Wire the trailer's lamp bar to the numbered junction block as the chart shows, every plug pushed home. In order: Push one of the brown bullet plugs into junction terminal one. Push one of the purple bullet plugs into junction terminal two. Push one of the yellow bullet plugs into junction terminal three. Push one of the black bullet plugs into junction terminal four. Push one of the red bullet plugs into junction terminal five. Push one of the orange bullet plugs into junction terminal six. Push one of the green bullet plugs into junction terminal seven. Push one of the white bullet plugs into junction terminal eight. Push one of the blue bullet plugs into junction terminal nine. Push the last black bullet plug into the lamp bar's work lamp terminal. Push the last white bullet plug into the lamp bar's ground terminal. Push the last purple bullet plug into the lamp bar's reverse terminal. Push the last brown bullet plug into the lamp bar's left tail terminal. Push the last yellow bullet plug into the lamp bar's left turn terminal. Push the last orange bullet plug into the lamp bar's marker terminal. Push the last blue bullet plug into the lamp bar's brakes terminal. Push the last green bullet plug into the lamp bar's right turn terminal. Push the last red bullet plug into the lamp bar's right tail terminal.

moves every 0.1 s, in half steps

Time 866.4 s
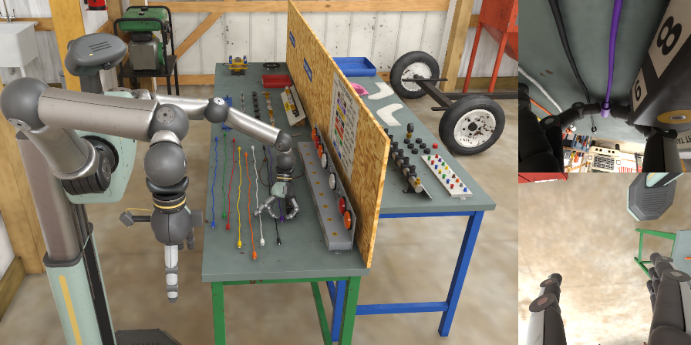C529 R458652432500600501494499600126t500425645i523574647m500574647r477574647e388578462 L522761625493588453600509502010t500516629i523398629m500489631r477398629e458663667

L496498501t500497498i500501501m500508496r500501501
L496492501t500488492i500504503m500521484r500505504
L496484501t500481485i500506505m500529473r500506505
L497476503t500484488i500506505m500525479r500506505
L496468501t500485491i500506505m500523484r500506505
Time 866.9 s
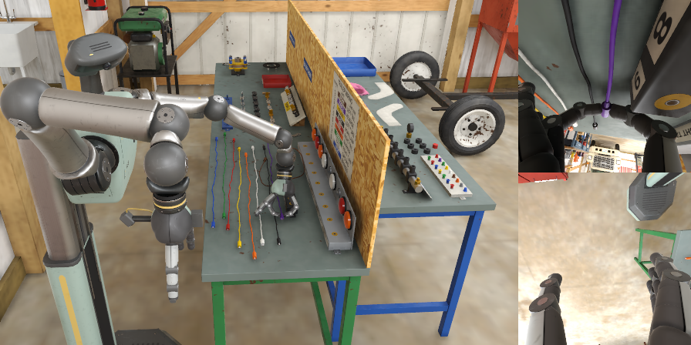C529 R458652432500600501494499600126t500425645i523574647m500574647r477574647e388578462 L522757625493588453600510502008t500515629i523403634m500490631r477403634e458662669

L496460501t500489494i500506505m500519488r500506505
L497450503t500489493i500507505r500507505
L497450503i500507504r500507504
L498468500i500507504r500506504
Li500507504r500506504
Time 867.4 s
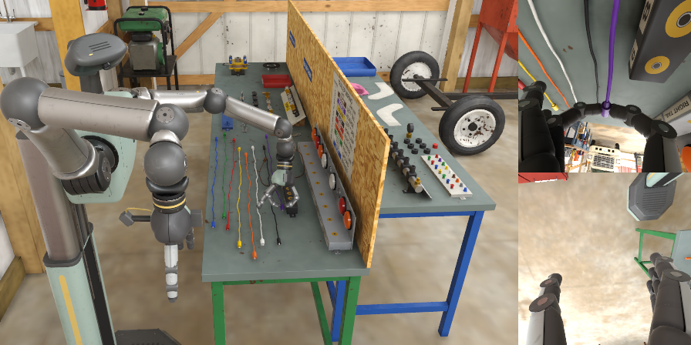C529 R458652432500600501494499600126t500425645i523574647m500574647r477574647e388578462 L522747625493588453600509502008t500515629i523413640m500490631r477413641e457656673

Li500507504r500506503
Li500507504r500503501
Li500506503r500501500
Lm500519487r500503501
L495498503
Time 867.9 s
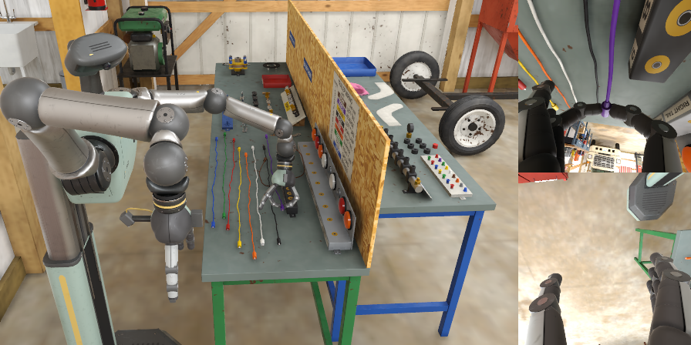C529 R458652432500600501494499600126t500425645i523574647m500574647r477574647e388578462 L522747625493588453600510502008t500515629i523421645m500490631r477418643e457656672

Lr500504502
hold
L496498501
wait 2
L496468501503506495500e501472506
L496438501505512488500
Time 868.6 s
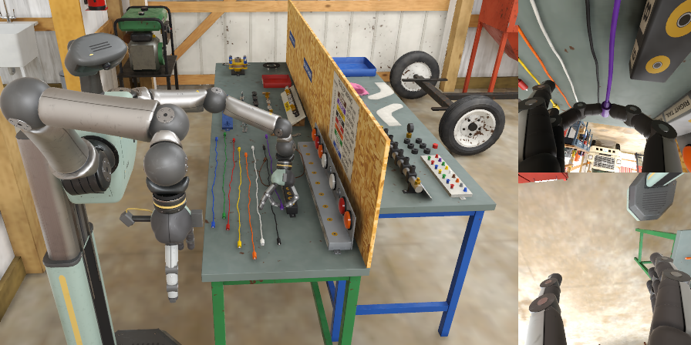C529 R458652432500600501494499600126t500425645i523574647m500574647r477574647e388578462 L522745625493588454600508501008t500515629i523422645m500490631r477421645e456654674

L496424501508518480500t500487492m500521485r500501500
L492430502505522476500t500489493i500501500m500519487
L494430501502524473500
L495442503501524471500
L495446505499522471500
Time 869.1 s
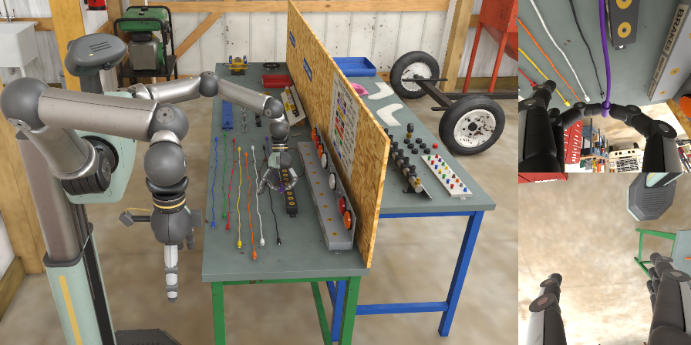C529 R458652432500600501494499600126t500425645i523574647m500574647r477574647e388578462 L521727625505590458597486481008t500515629i523423645m500490631r477423645e450642685

L496450507499520471500t500487492m500521485
L496450511499520469500t500489493m500519487
L497452513499518467500
L497452523500516467500t500486491m500522484
L498454535504512466500t500487492m500521485
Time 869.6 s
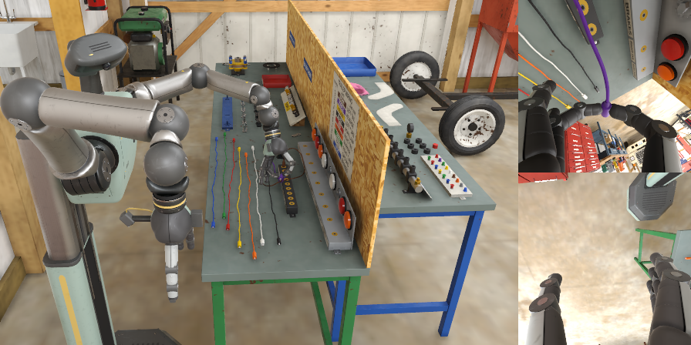C529 R458652432500600501494499600126t500425645i523574647m500574647r477574647e388578462 L522713629523586455584459464008t500515629i523423645m500490631r477422645e439638697

L498464554506506466500m500520486r500501500
L500474570510502465500t500489493m500519487
L502488578513500466500t500486491m500522484
L503496582515496468500t500489493m500519487
L503502583517494469500t500487492m500521485r500499500
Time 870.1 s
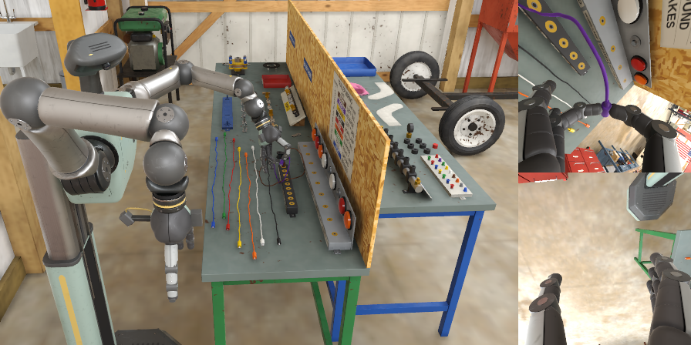C529 R458652432500600501494499600126t500425645i523574647m500574647r477574647e388578462 L523708647549579464567439457008t500515629i523423645m500490631r477424645e422640709

L503502582522494470500m500520486e449508526
L502500578522492472500t500489493m500519487e454504521
L504498577524490472500
L503500575525490476500t500486492m500522484
L503500575528490479500t500487492m500521485
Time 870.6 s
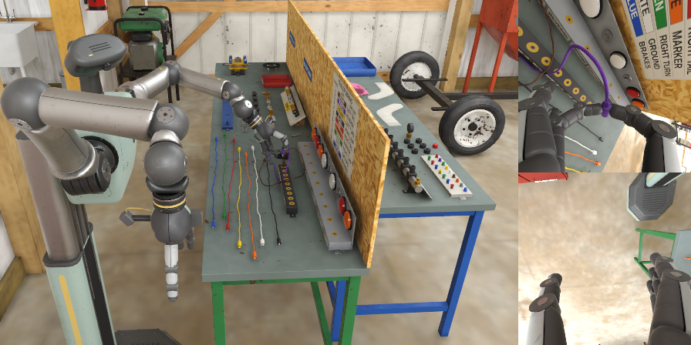C529 R458652432500600501494499600126t500425645i523574647m500574647r477574647e388578462 L525708669570570484554434447008t500515629i523423645m500490631r477422645e409643716

L504500577530488481500t500489493m500519487
L503500573531488482500
L504500571529488485500
L505500573532486486500t500487492m500521485
L504502571533486490500m500520486
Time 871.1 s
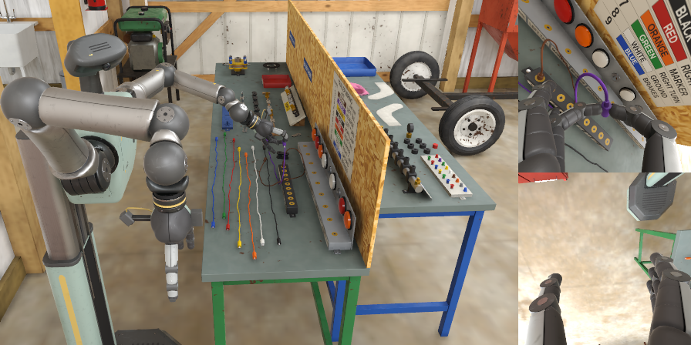C529 R458652432500600501494499600126t500425645i523574647m500574647r477574647e388578462 L527708690580559511551444435008t500515629i523423645m500490631r477423645e403645718

L504506569533486492500m500521485
L504516561533486499500m500521486e521498493
L505530554534486504500
L505538538533490509500t500485490m500524482
L502550524532492515500t500487492i500501501m500521485r500501501
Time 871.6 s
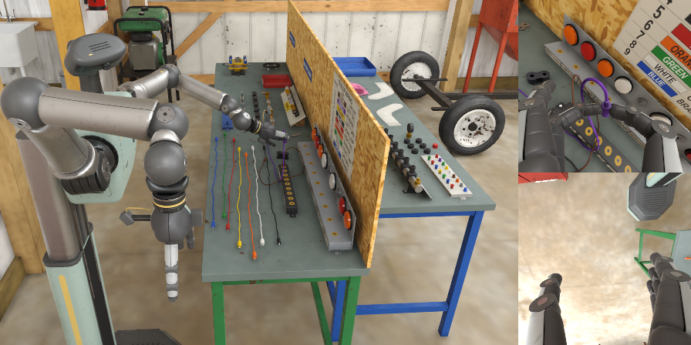C529 R458652432500600501494499600126t500425645i523574647m500574647r477574647e388578462 L528714707577552538559467426007t500515629i523423645m500490631r477423645e409646716

L501552512531494517500t500488492
L499556506531496517500r500501500
L499566502532500513500t500489493m500519487
L498572499531504509500i500499499r500499499
L498566499519504504500
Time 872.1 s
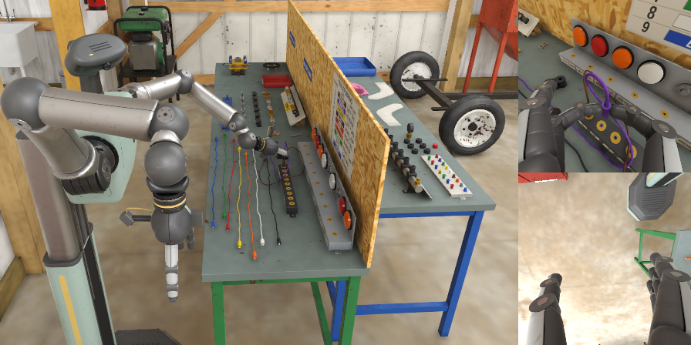C529 R458652432500600501494499600126t500425645i523574647m500574647r477574647e388578462 L529731709570548554562498422008t500515629i523424646m500490631r477424645e423651709

L498552500508502500500r500499500
L496530501
L498508499502500500500
hold
hold
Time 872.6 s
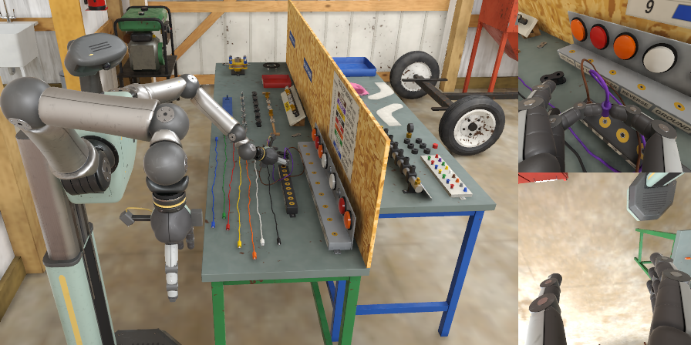C529 R458652432500600501494499600126t500425645i523574647m500574647r477574647e388578462 L529739709570545555562502421008t500515629i523423645m500490631r477422645e427653707

hold
hold
hold
hold
hold
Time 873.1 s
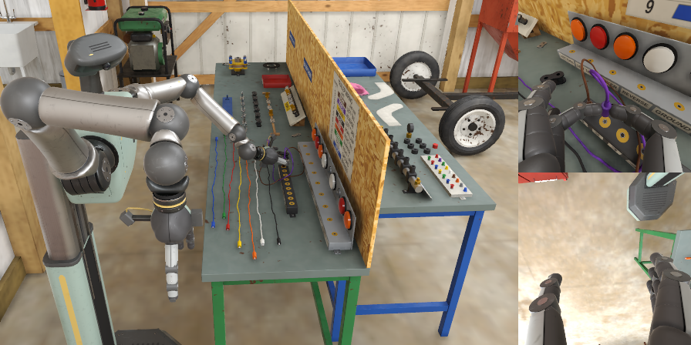C529 R458652432500600501494499600126t500425645i523574647m500574647r477574647e388578462 L529739709570545555562501421008t500515629i523423645m500490631r477422645e427653707

L500512498
L499524496500500498500
L497528497
L498524500
L496520501
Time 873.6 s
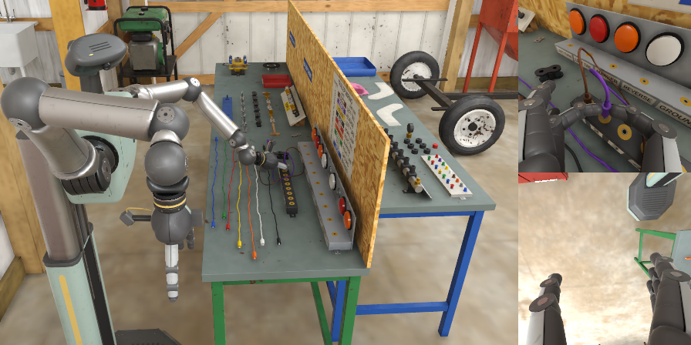C529 R458652432500600501494499600126t500425645i523574647m500574647r477574647e388578462 L529745708570545555562501421008t500515629i523423645m500490631r477423645e429656705

L498514500
L498508500
L498506500
L498508500t500487492m500521485
L498508500t500485491m500524482
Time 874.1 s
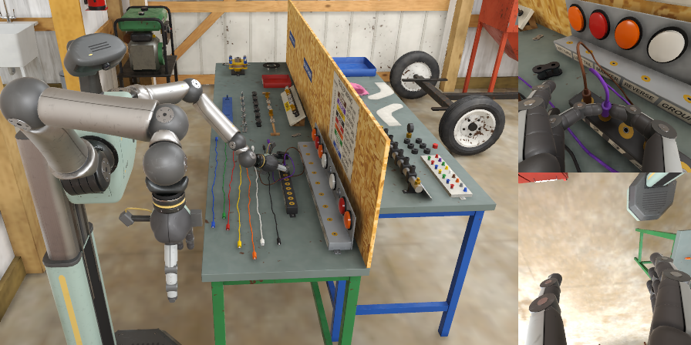C529 R458652432500600501494499600126t500425645i523574647m500574647r477574647e388578462 L529747708570544555562501421008t500515629i523423645m500490631r477423645e430657704

Lt500483488m500527478
Lt500481487m500530475
Lt500479485m500532471
Lt500477482m500534467
L496506501
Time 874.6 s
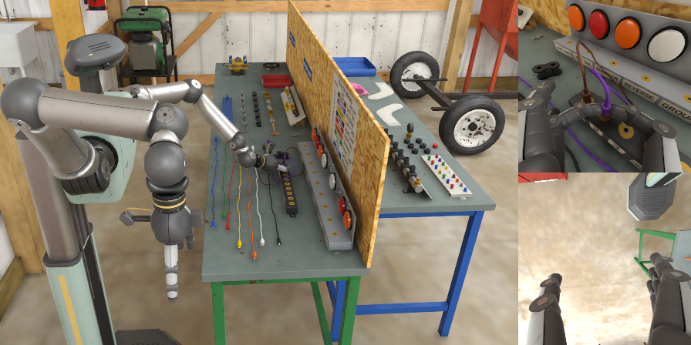C529 R458652432500600501494499600126t500425645i523574647m500574647r477574647e388578462 L529747708570544555562501421007t500515629i523423645m500490631r477423645e430657704

L496508501
hold
L496510499
L496512499
L496514501
L496514501
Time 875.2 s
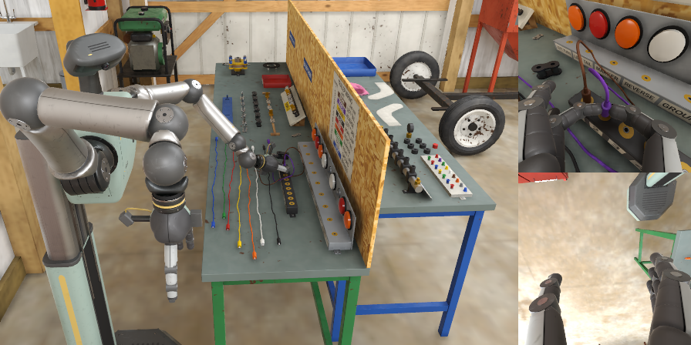C529 R458652432500600501494499600126t500425645i523574647m500574647r477574647e388578462 L529747708570544556562500421007t500515629i523423645m500490631r477423645e431657704

L496516499
L496518499
hold
L494512499
L494514499
hold
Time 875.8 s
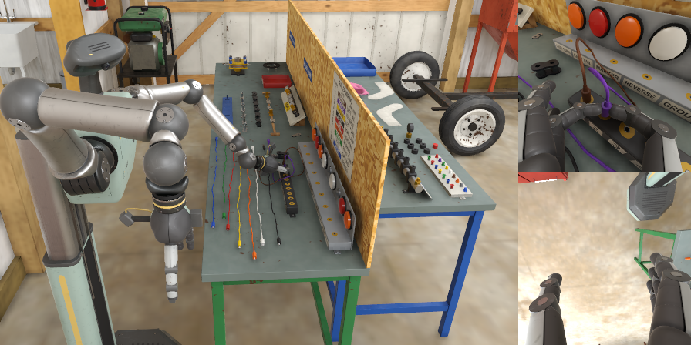C529 R458652432500600501494499600126t500425645i523574647m500574647r477574647e388578462 L529748708570544556562500421007t500515629i523423645m500490631r477423645e431658703

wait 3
L494516499
L494518499
hold
hold
L494514499t500482487m500529477
L496508499t500493496m500512494
L496504499t500501500m500501500
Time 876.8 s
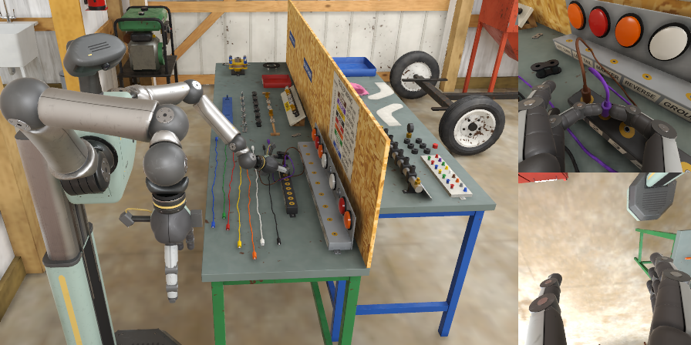C529 R458652432500600501494499600126t500425645i523574647m500574647r477574647e388578462 L529748708570544556562501421007t500515629i523423645m500490631r477423645e431658703

L496502501m500499500
L496500501t500501500
L498498500t500501500m500499500
Lt500503500i500498499m500497500r500498499
L498498500t500507500i500491495m500492499r500491495
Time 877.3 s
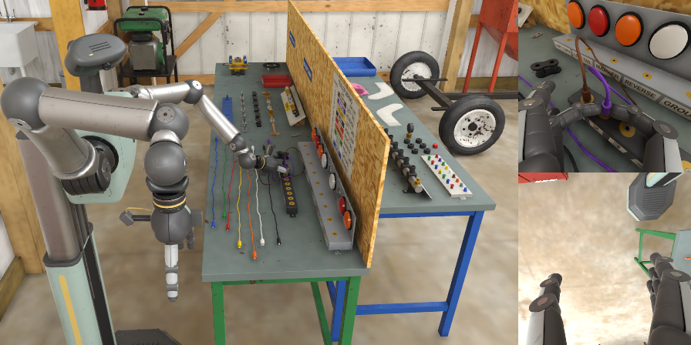C529 R458652432500600501494499600126t500425645i523574647m500574647r477574647e388578462 L529749708570545555562501421013t500517629i523422644m500487631r477422645e431658703

Lt500509500i500486493m500490499r500484491
Lt500505500i500482489m500493499r500483490
Lt500501500i500486491m500497500r500485490
L496494499i500490492r500490492
L485472489i500493495r500494495
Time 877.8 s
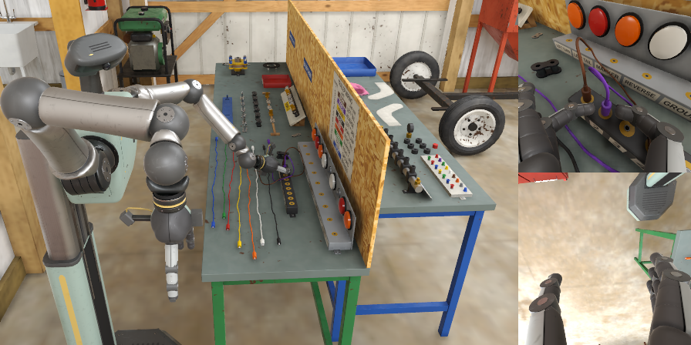C529 R458652432500600501494499600126t500425645i523574647m500574647r477574647e388578462 L528748708570545555562501421026t500523629i523401632m500479631r477401632e430657704

L470446478r500496497
L455430467496498499500i500497498
L448424461491498498500r500499499
L461418474480498494500
L479412489471496490500
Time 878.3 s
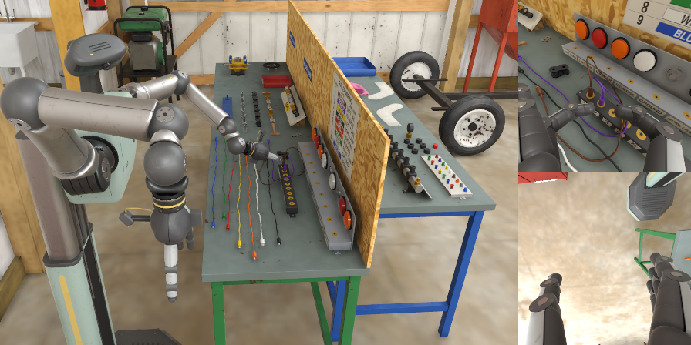C529 R458652432500600501494499600126t500425645i523574647m500574647r477574647e388578462 L518728700571549551563491423025t500522629i523397629m500479631r477398630e417651712

L490418494466496485500
L494426491465496484500
L491440480467500481500
L486452466467502481500
L481466453467506483500
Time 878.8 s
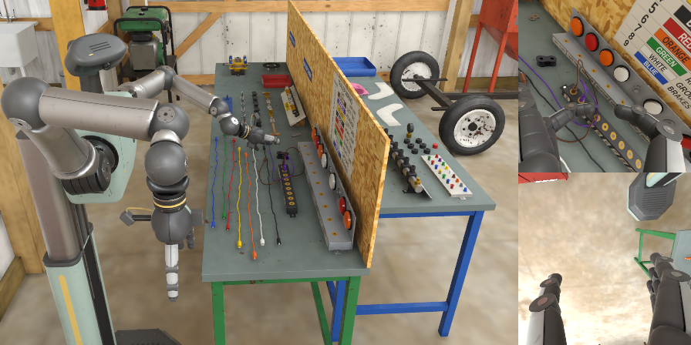C529 R458652432500600501494499600126t500425645i523574647m500574647r477574647e388578462 L516711694578551536559457432025t500522629i523397629m500479631r477398629e403648718

L478478443466508485500
L474488434464510488500
L473494428465512492500
L471498421467514498500
L469500413466516502500
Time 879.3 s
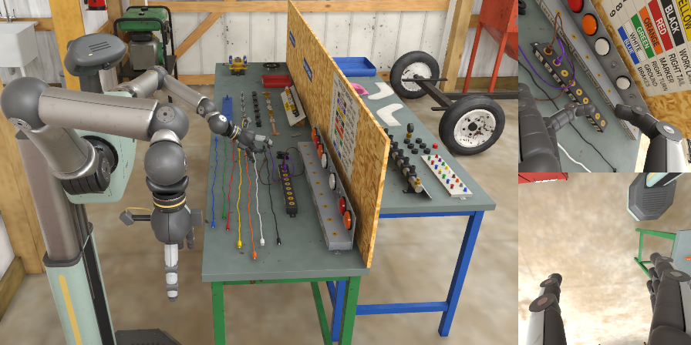C529 R458652432500600501494499600126t500425645i523574647m500574647r477574647e388578462 L509710673584553510549433445025t500522629i523397629m500479631r477398629e394649720

L468498409465514506500
L468498407465514510500e512492497
L465498405466516512500e516488498
Re502500500 L465498405468516514500e520492497
L467498405469514518500
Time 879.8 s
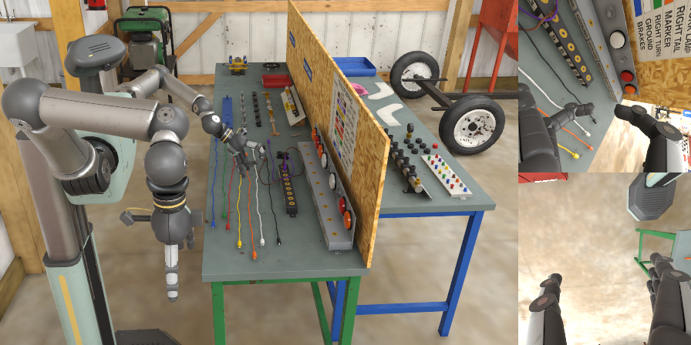C529 R458652432500600501494499600126t500425645i523574647m500574647r477574647e388578463 L501710647578560481550423462025t500522629i523397629m500479631r477398629e396647719

L467498405470514521500
L468498407473514523500
L468498407475514524500
L470498406478512528500
L469498403478512530500
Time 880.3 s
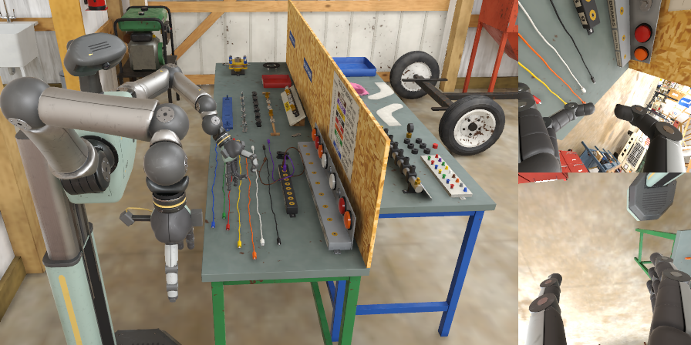C529 R458652432500600501494499600126t500425645i523574647m500574647r477574647e388578462 L492710620559569457565428474025t500522629i523397629m500479631r477398629e409646716

L469498405481512531500e575484468
L467500405483512533500e577480461
L467500405487510534500
L471506410490506537500
L476518425495500538500
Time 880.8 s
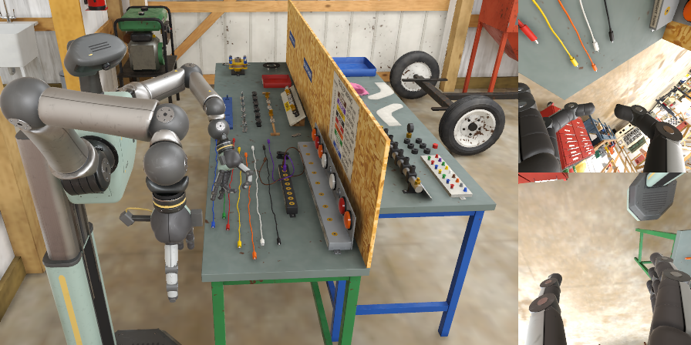C529 R458652432500600501494499600126t500425645i523574647m500574647r477574647e388578462 L484711594531577444583449477025t500522629i523397629m500479631r477398629e431641704

L484532448500494537500
L488538466504490536500
L493542479506486534500
L496542491507484531500
L497544495508482533500
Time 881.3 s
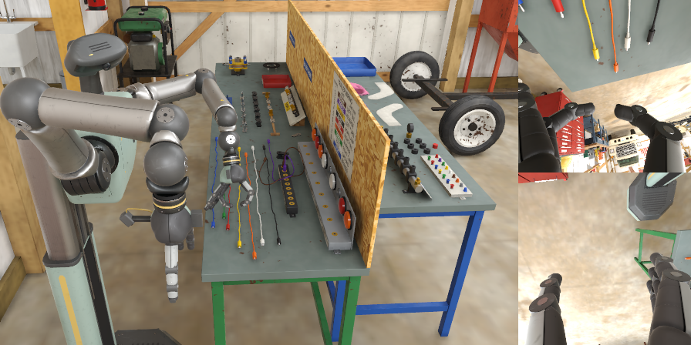C529 R458652432500600501494499600126t500425645i523574647m500574647r477574647e388578462 L482723586511586450597480486025t500522629i523397629m500479631r477398629e445643691

L499548496508482533500e534510463
L501552498505480532500
L502562501503480530500
L499570502500480527500
L499566502498486517500
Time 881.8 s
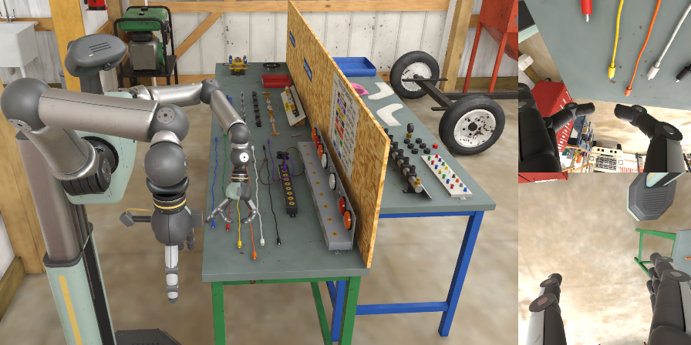C529 R458652432500600501494499600126t500425645i523574647m500574647r477574647e388578462 L482740586495588454600508504025t500522629i523397629m500479631r477398629e452650683

L499554502497494507500
L499532502
hold
hold
hold
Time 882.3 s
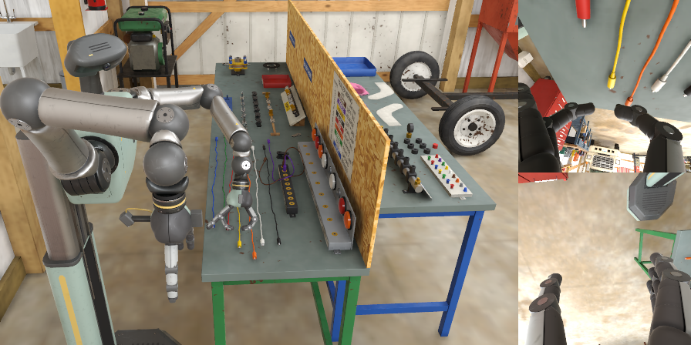C529 R458652432500600501494499600126t500425645i523574647m500574647r477574647e388578462 L482746586494588453599510505025t500522629i523397629m500479631r477398629e452655681

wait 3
L497498503
hold
L499498502
hold
hold
L500522500
L503544497498502500500
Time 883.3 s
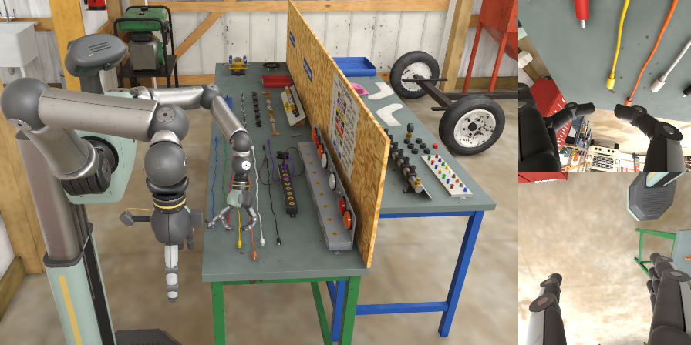C529 R458652432500600501494499600126t500425645i523574647m500574647r477574647e388578462 L482747586494588453599510505025t500522629i523397629m500479631r477398629e452656681

L503554497e508524482
L503552497
L500542500
L498530500
L498514500
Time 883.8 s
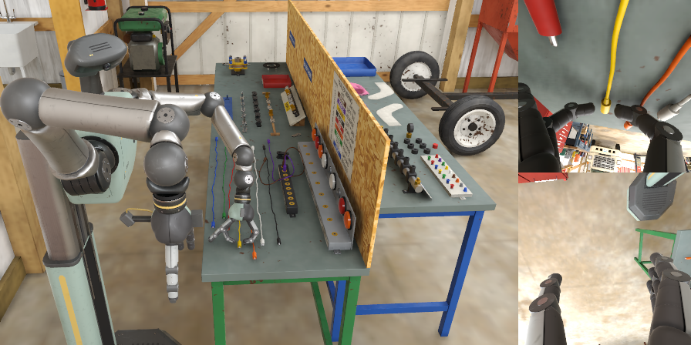C529 R458652432500600501494499600126t500425645i523574647m500574647r477574647e388578462 L483760585493588452599510504025t500522629i523397629m500479631r477398629e453662678

hold
L497500503
hold
hold
hold
Lt500497500m500504500
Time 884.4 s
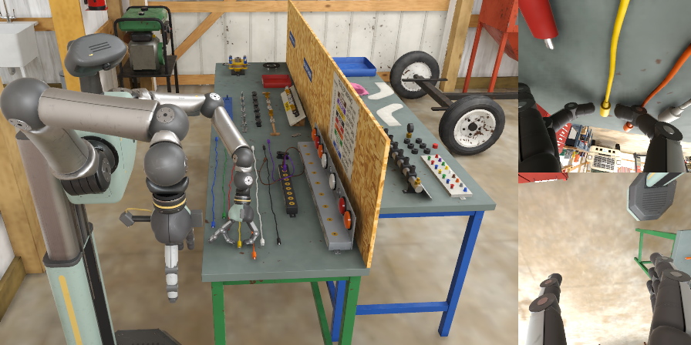C529 R458652432500600501494499600126t500425645i523574647m500574647r477574647e388578462 L483760585493588452599510504025t500522629i523397629m500479631r477398629e453662677

L496502501t500495500m500505500
L496502499m500505500
L496504499m500505500
Lt500497501m500505500
L496502499t500498501m500505500
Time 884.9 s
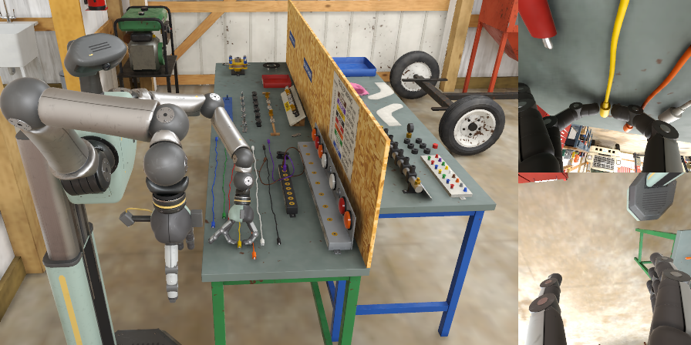C529 R458652432500600501494499600126t500425645i523574647m500574647r477574647e388578462 L483761585494588452599510505014t500517628i523397629m500486631r477398629e453663677

Lt500497501m500505500
Lt500497501m500502500
L496498501t500497498i500501500m500507496r500501501
L496494501t500489492i500503503m500521485r500505504
L496486501500500500500t500481486i500506505m500530473r500506505
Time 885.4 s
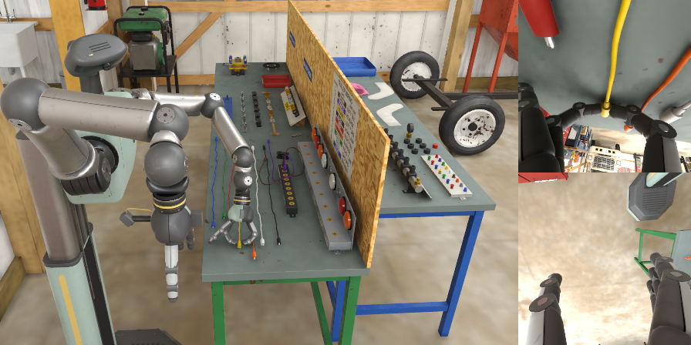C529 R458652432500600501494499600126t500425645i523574647m500574647r477574647e388578462 L482760585493588453599510504008t500515628i523400632m500490630r477399630e453663677

L498476500t500483488i500507506m500527478r500506505
L499468502t500485490i500507505m500525482r500506505
L498458500t500488493i500506505m500520487r500506505
L496452501t500489494i500507504m500518489r500507505
L497452503i500507504m500518488r500507504
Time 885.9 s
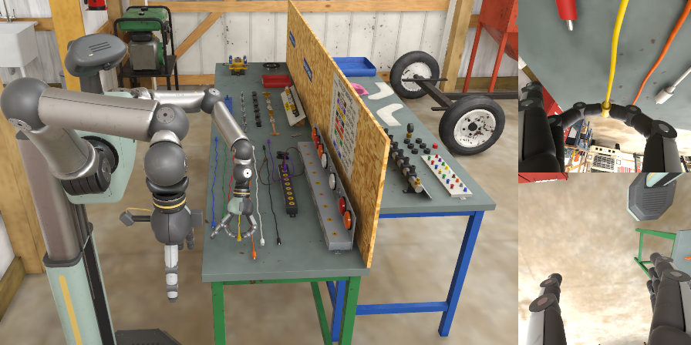C529 R458652432500600501494499600126t500425645i523574647m500574647r477574647e388578462 L482751584494588453599510505008t500515628i523409639m500490631r477408638e453658679

L499468502i500506504r500506504
Li500507504r500506504
Li500505503r500506504
Li500502501r500503501
L499494504i500501500r500500499
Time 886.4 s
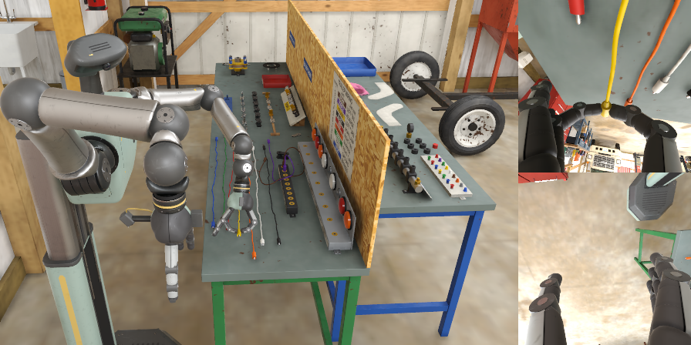C529 R458652432500600501494499600126t500425645i523574647m500574647r477574647e388578462 L482748585493588453599510505008t500515629i523418644m500490631r477417643e453656680

L500472516503504495500r500500499
L501446533505508488500i500501500r500503501
L501426547504510481500i500503501r500506503
L501416557499512471500e455446562
L502424559496512466500
